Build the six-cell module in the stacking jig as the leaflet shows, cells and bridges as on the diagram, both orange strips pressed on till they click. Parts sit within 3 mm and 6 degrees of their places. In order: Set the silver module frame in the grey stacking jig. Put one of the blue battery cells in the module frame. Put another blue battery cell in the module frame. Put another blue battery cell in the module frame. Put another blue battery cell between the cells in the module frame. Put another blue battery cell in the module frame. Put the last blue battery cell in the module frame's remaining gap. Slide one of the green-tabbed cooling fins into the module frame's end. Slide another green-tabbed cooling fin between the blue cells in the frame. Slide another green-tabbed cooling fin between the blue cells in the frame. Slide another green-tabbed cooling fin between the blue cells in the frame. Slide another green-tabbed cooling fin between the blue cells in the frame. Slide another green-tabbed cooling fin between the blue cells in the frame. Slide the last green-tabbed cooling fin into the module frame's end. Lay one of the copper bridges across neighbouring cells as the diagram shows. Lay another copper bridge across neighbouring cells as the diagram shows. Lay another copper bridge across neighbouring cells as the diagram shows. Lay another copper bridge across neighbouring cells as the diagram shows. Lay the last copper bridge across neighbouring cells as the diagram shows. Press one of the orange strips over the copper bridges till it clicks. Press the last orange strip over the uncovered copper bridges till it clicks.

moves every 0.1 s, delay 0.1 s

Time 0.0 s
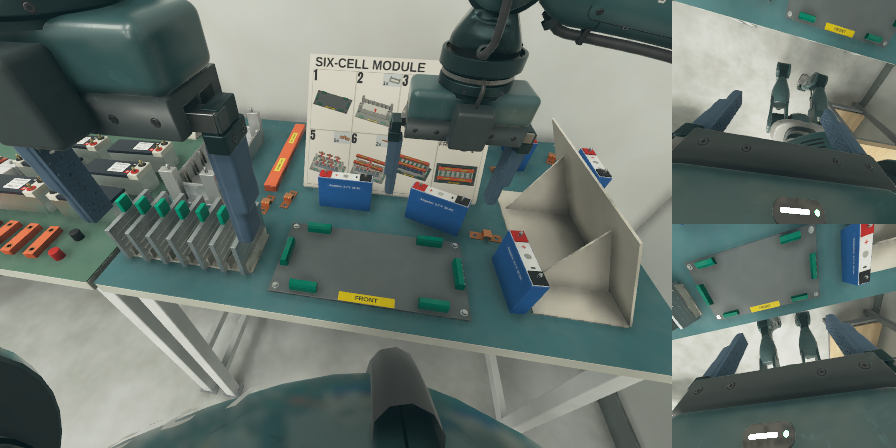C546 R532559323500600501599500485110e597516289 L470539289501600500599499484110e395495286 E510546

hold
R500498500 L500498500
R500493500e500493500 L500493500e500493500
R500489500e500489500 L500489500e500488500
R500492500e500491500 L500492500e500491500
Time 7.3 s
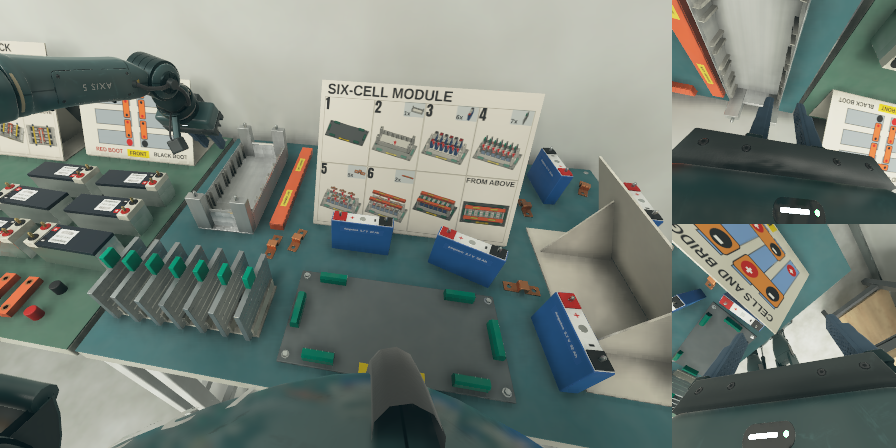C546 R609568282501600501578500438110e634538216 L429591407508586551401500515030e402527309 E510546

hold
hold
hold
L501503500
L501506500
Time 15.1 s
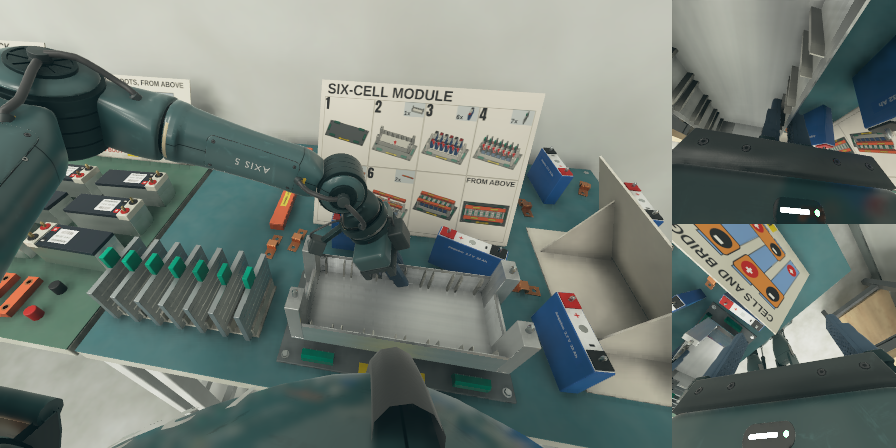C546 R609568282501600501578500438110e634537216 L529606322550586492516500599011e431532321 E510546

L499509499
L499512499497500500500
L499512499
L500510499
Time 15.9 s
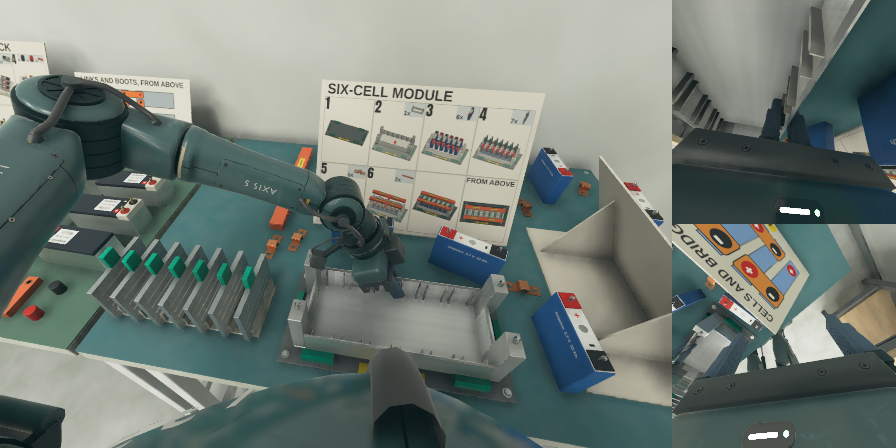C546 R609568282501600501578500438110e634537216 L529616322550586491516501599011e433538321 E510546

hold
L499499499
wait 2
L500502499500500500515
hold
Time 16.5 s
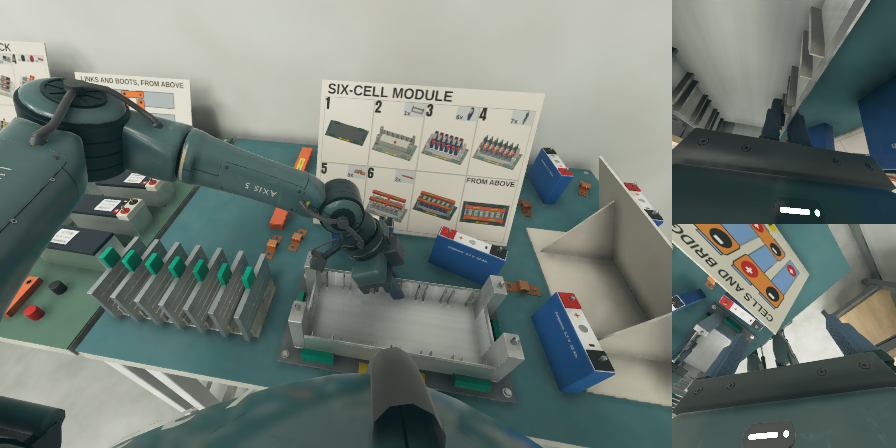C546 R609568282501600501578500438110e634538216 L529617323551586492516500599012e433538322 E510546

hold
hold
L499500500
hold
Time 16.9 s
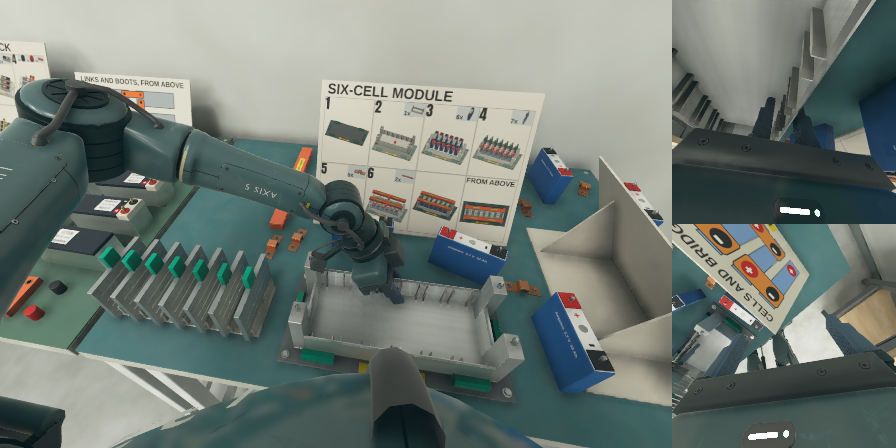C546 R609568282501600501578500438110e634538216 L529617323550586491516501599026e433539322 E510546

hold
hold
R501499502500504500500 L500497500
R502498504500509500500 L500493500
R504496506500515500500 L499486500e500489500
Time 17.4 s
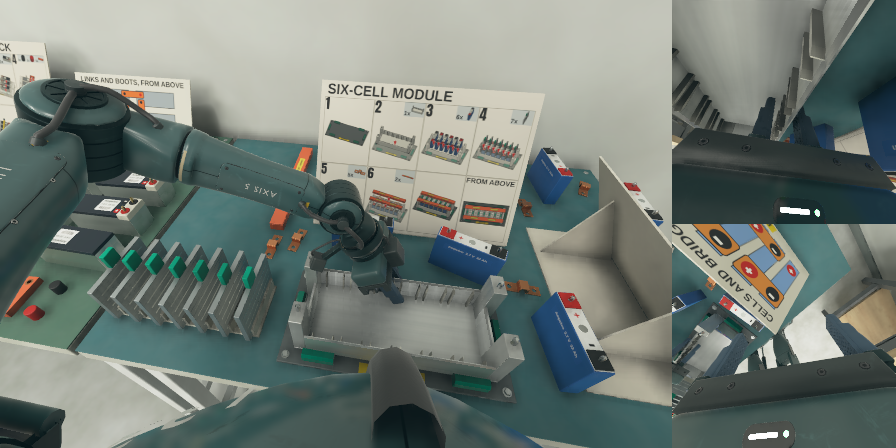C546 R610568283501600501575500434110e634537217 L529616323550586491516501599026e432538322 E510546

R506495509500521500500e501497508 L498480499
R507494511500527500500 L494473499500500501500
R507493512500529500500 L487469499500500503500e488479496
R507492513500530500500 L479463500501500504500e481471493
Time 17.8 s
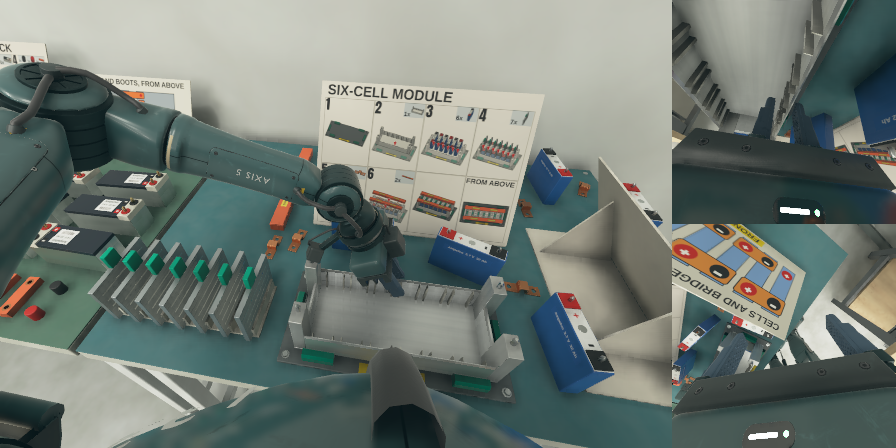C546 R612565287501600501548500412110e635536221 L527606322549587491516501599026e428530320 E510546

R507495512500530500500 L472461499501500505500e475473490
R507496512500530500500 L468459499501500505500e472475487
R507497512500529500500 L466461499501501505500e472477485
R507498512500529500500 L463467500500501506500
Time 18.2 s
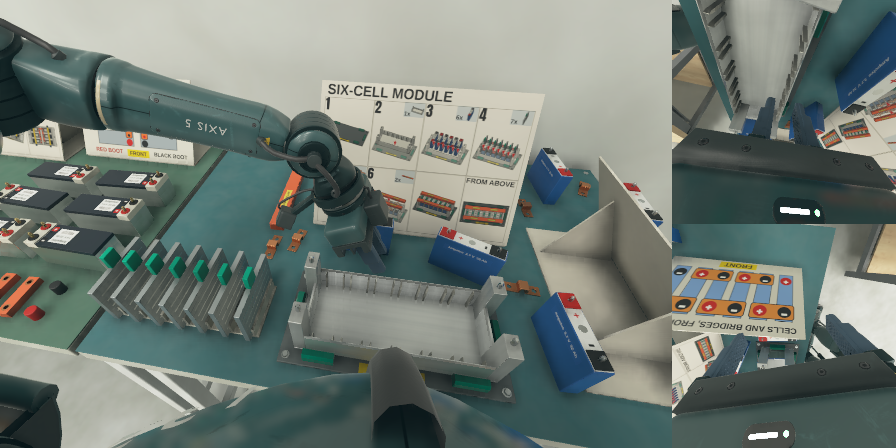C546 R616563292500600500504500400110e635534226 L514589322543590493515500599026e416519315 E510546

R507499512500530500500 L459475500501500508500
R507500513500530500500 L453486499501500509500
R508501512500530500500 L448494499501500509500
R507500512501530499500 L445499500501500509500
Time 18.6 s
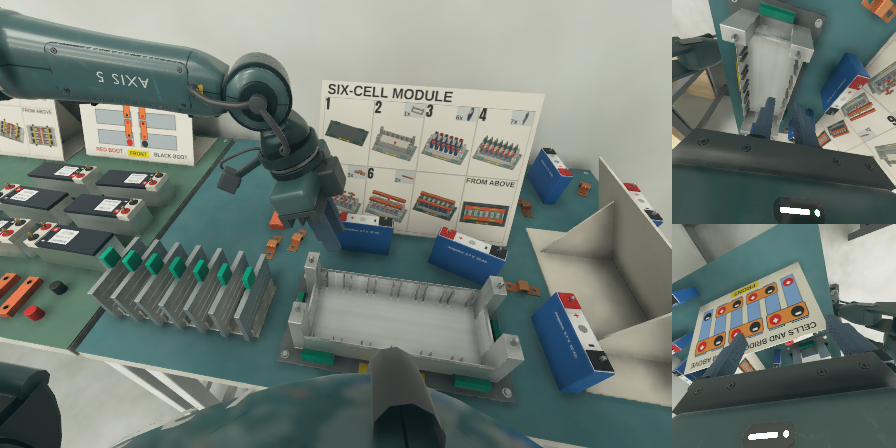C546 R618563297500600500464500407110e635534229 L498580322534594494516500599026e406516309 E510546

R507499512501529499500 L445501500502500510500e467500475
R507500513500529500500 L444501500502500510500e471501474
R507501513500530500500 L445501500501500510500e471507474
R507500513500530500500e499494509 L444502500501500510500e471510472
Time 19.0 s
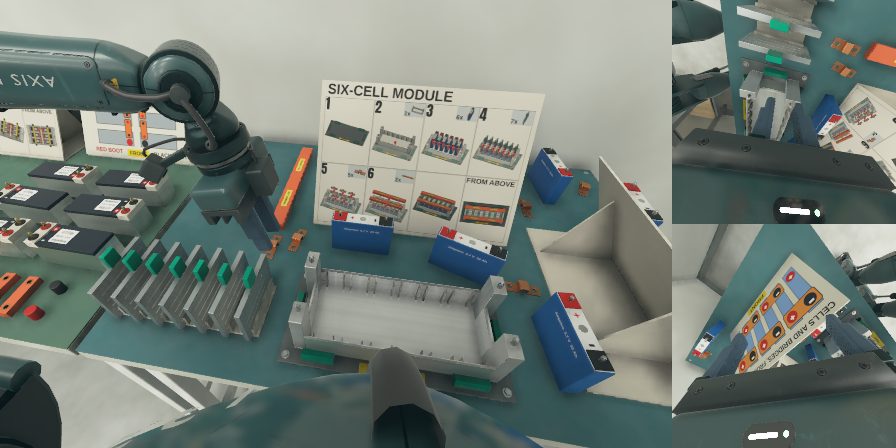C546 R622563303500600500423501437110e634533235 L470579321519598498515499599026e388517294 E510546

R507500512500529500500 L444501500501500510500e474511472
R507500512500529500500 L448501499501500509500e477512472
R507502512500530500500 L454501499501500508500
R507503513500530500500 L466501500501500507500
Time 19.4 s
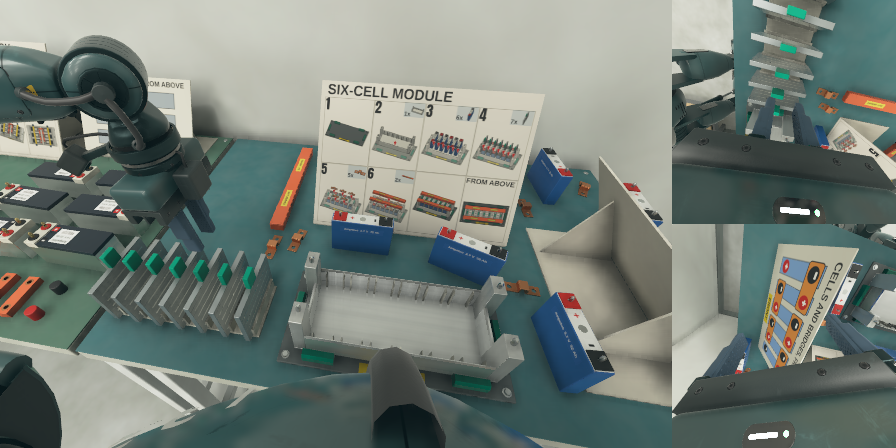C546 R625563308500600500404500472110e634531238 L450580321508600499515499599026e380521285 E510546

R508504513501530500500 L479501500501500505500
R508505513501530499500 L490501500
R507506512500530500500
R507507512500529500500
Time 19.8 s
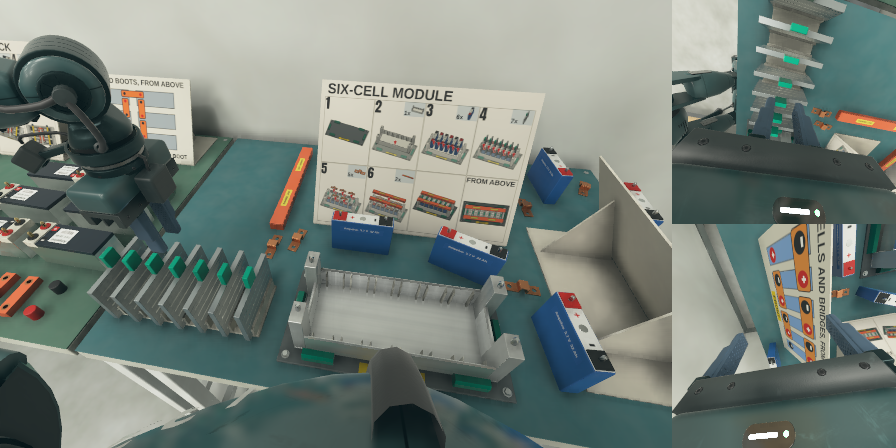C546 R628565315500600501403500524110e633530243 L439580321501600501515499599026e376525279 E510546

R507506512500527500500
R506505509500522500500
R504504507500516500500
R502502504500509500500
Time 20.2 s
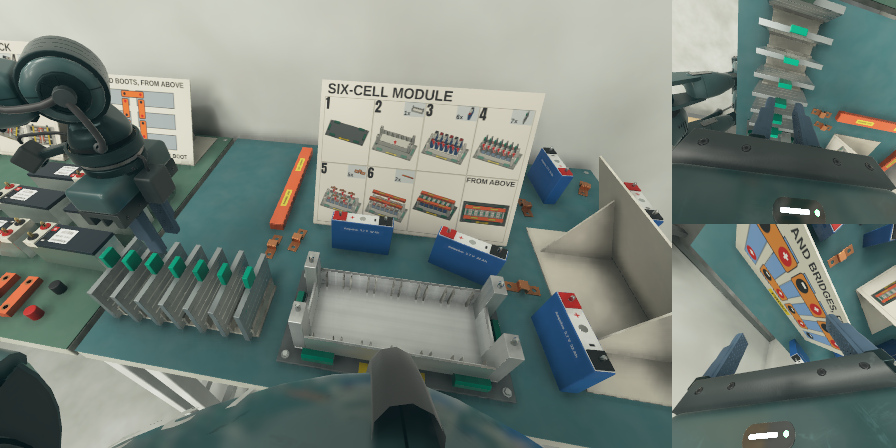C546 R631567319500600500419500558110e632531247 L439580321501600501515499599026e376525279 E510546

R500500502500504500500
R500500500
hold
R500500500
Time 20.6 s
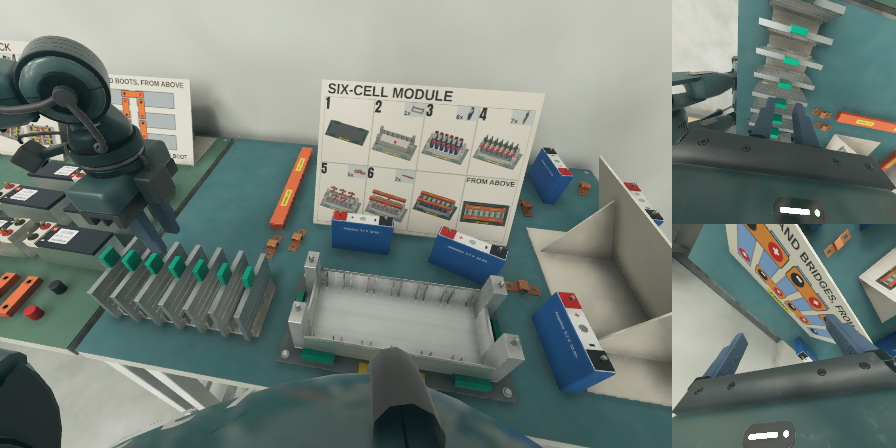C546 R631568320500600500422500563110e632531247 L439580321501600501515499599026e376525279 E510546

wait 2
R495500497500498500460
R488500494500495500460
R479500489500491499460e502497491
R469500484500488500460
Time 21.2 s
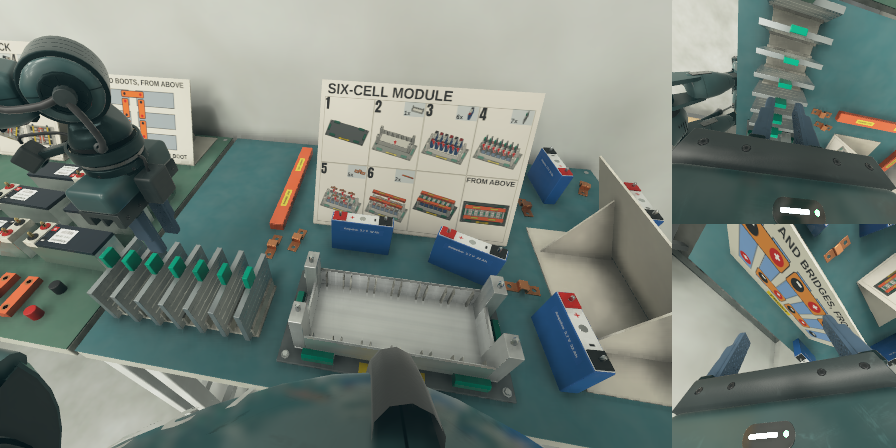C546 R628568318500600500419500559093e632530245 L439580321501600501515499599026e376525279 E510546

R462500481500485500460
R458501478500483500465
R456501477500482500500
R457501478499483501500
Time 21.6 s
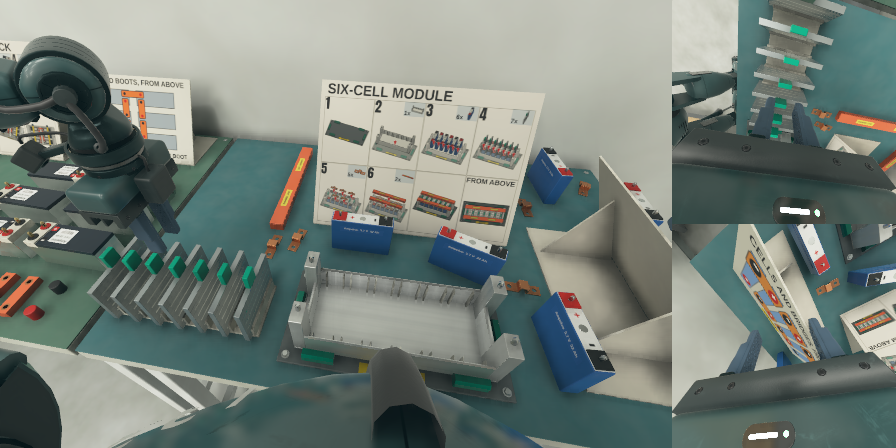C546 R610568309501600501407501538057e633531240 L439580321501600501515499599026e376525279 E510546

R460506480499484501500
R465512482500486500500
R473523486500490500500
R481534491499493501500
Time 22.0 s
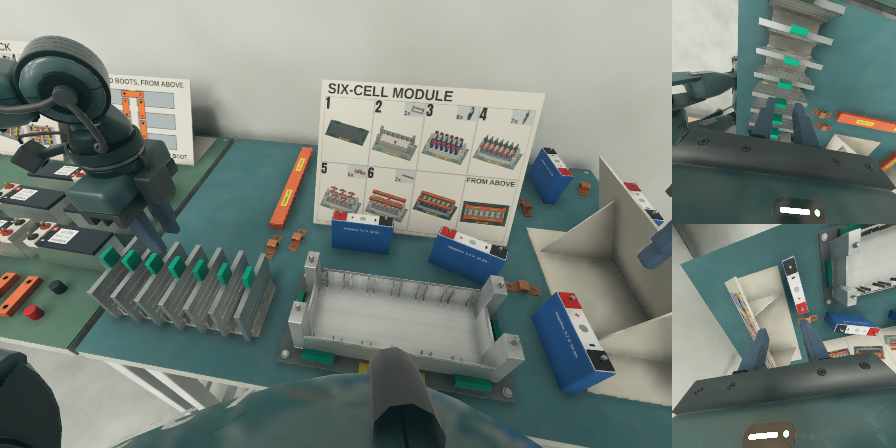C546 R594572301502600502401501516045e634532239 L439580321501600501515499599026e376525279 E510546

R488541494499495501500
R492542496500496501500
R494535497
R496525498500498500500e500502500
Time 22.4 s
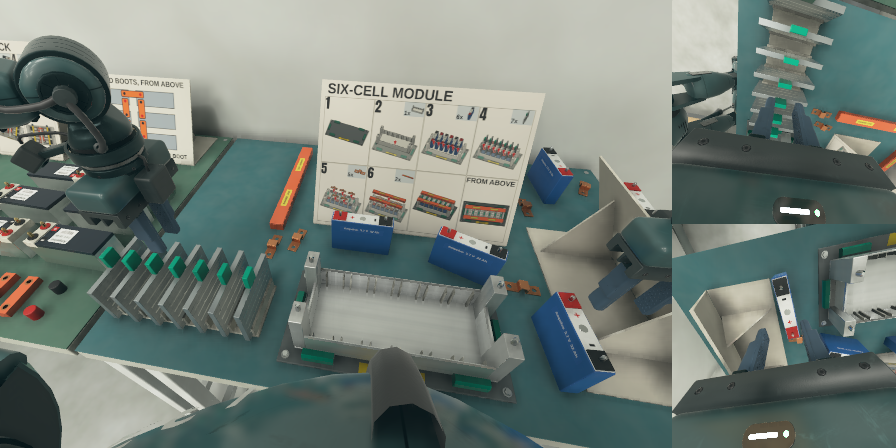C546 R589589299501600501400501509045e634537239 L439580321501600501515499599026e376525279 E510546

R497514499
R499505500 L500500500
hold
hold
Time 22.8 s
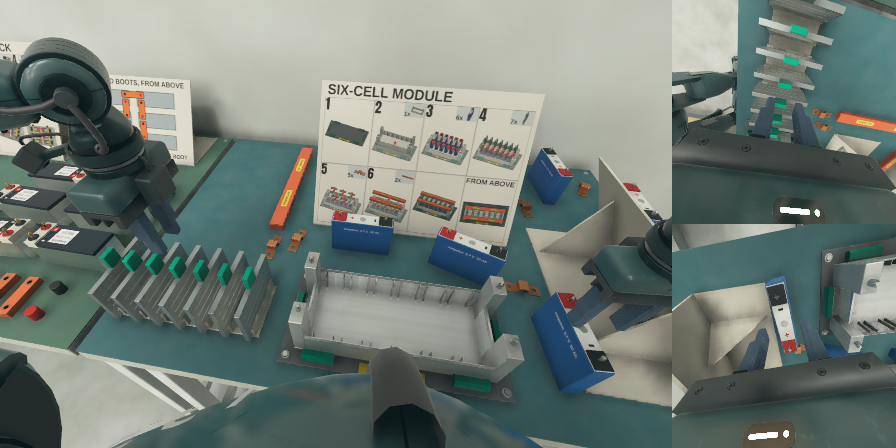C546 R588595298501600501400501507045e634537239 L439580321501600501515499599026e376525279 E510546

hold
R500503500
R500506501
R500512501501501500500
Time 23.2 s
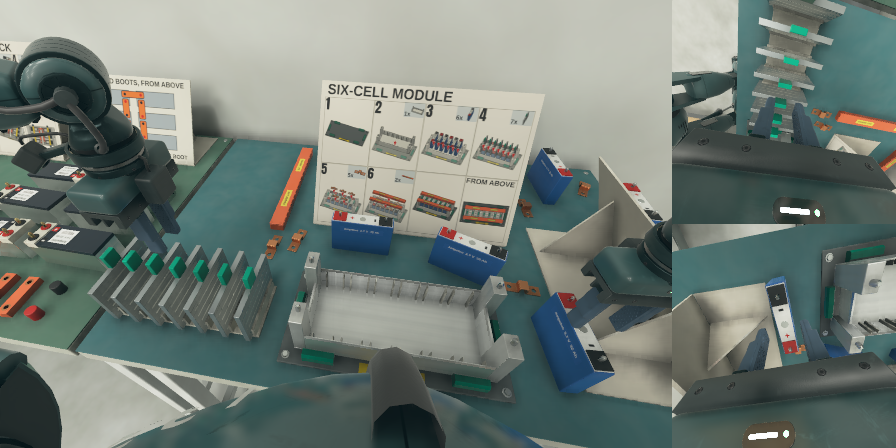C546 R588596298501600501400501507045e634537240 L439580321501600501515499599026e376525279 E510546

R500517501
R500520500
R500519500
R500515500
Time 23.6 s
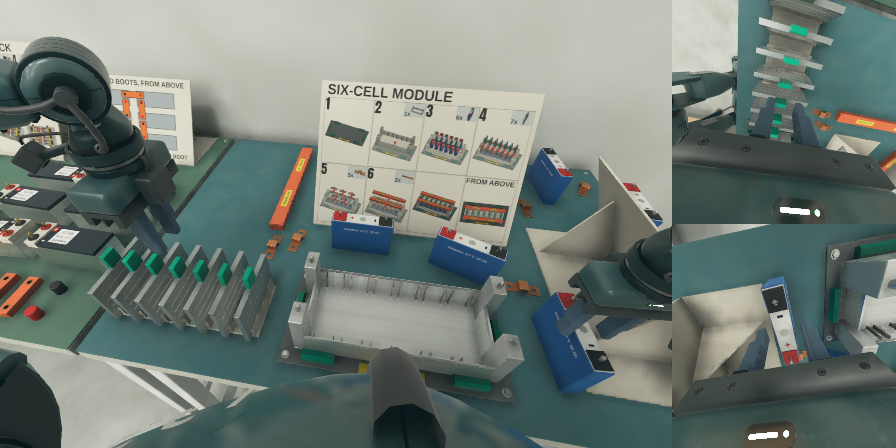C546 R588604299501600501400501508045e634539240 L439580321501600501515499599026e376525279 E510546

R500511500
hold
R500501500
R500500500500500500460
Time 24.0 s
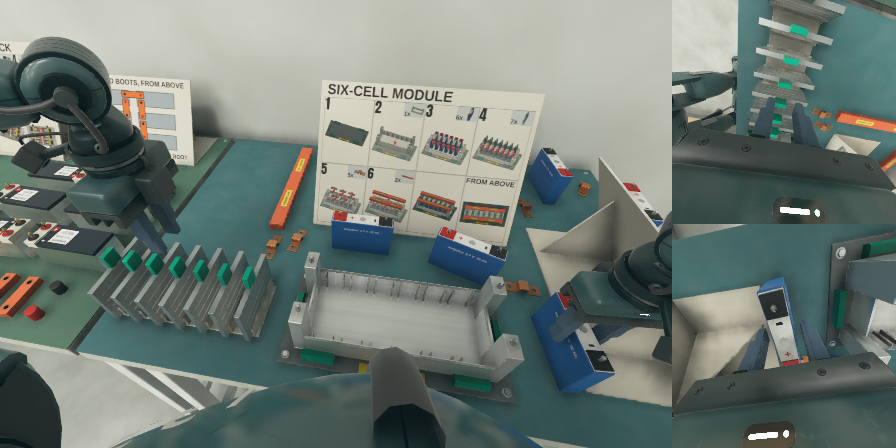C546 R588607299501600501400501508045e634540241 L439580321501600501515499599026e376525279 E510546

R500500500500500500460
R500501500500500500461
hold
hold
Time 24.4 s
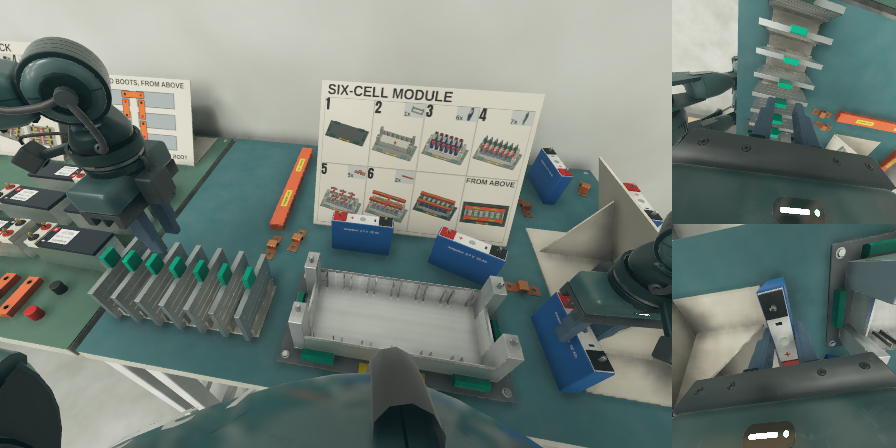C546 R588607299501600502400501508027e634540241 L439580321501600501515499599026e376525279 E510546

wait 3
R500497500
R500493500
R498485501
R495477501
R489468502
